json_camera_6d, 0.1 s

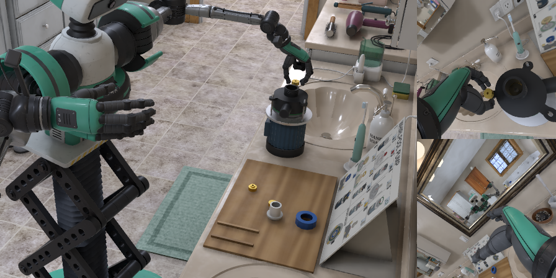R -145 -76 1077, 74 -29 61, 67 34 -65, 96, tips 15 -12 123, 21 106 124, 4 106 125, -13 107 122, -28 104 102. L 293 -197 2007, -4 86 51, -100 -4 -1, 31, tips 15 -24 124, 24 -70 125, 7 -70 125, -10 -40 65, -22 -40 58. Base. Camera 1077, 4 -86 -51
{"right": {"position": [-0.145, -0.076, 1.077], "rotation": [0.024, -0.894, -0.447, 0.674, 0.345, -0.653], "gripper": 0.096, "thumb": [0.015, -0.012, 0.123], "index": [0.021, 0.106, 0.124], "middle": [0.004, 0.106, 0.125], "ring": [-0.013, 0.107, 0.122], "little": [-0.028, 0.104, 0.102]}, "left": {"position": [0.293, -0.197, 2.007], "rotation": [-0.009, 0.511, -0.860, -0.999, -0.042, -0.015], "gripper": 0.031, "thumb": [0.015, -0.024, 0.124], "index": [0.024, -0.070, 0.125], "middle": [0.007, -0.070, 0.125], "ring": [-0.010, -0.040, 0.065], "little": [-0.022, -0.040, 0.058]}, "base": [0.000, 0.000, 0.000]}

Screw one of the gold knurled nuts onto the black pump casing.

{"right": {"position": [-0.145, -0.076, 1.077], "rotation": [0.024, -0.894, -0.447, 0.674, 0.345, -0.654], "gripper": 0.096, "thumb": [0.015, -0.012, 0.123], "index": [0.021, 0.106, 0.124], "middle": [0.004, 0.106, 0.125], "ring": [-0.013, 0.107, 0.122], "little": [-0.028, 0.104, 0.102]}, "left": {"position": [0.294, -0.197, 2.007], "rotation": [0.426, 0.485, -0.764, -0.904, 0.189, -0.385], "gripper": 0.032, "thumb": [0.015, -0.024, 0.124], "index": [0.023, -0.070, 0.125], "middle": [0.007, -0.069, 0.125], "ring": [-0.010, -0.040, 0.065], "little": [-0.022, -0.040, 0.058]}, "base": [0.000, 0.000, 0.000]}
